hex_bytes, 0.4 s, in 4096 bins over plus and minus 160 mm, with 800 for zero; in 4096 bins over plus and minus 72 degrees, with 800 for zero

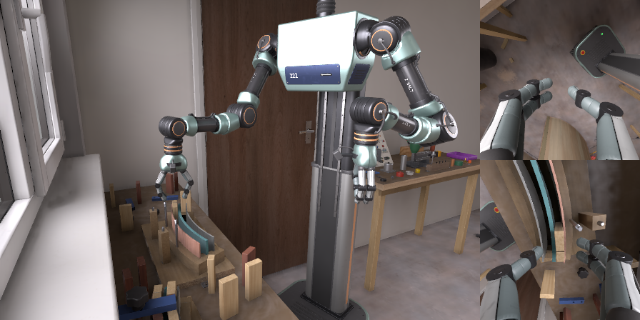R -228 369 965, -4 100 0, -97 -4 -23, 51, tips 0 -35 145, 12 33 147, -12 33 147. L 332 303 781, 0 100 1, 9 -1 100, 23, tips 0 21 145, 12 -19 146, -12 -19 146. Base. Camera 1320, 0 25 97, 100 1 0

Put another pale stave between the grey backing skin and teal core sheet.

4E37378068108018649368008008008008008008008008007FD7FD802800800800CEF800800800800800800800800800800800800
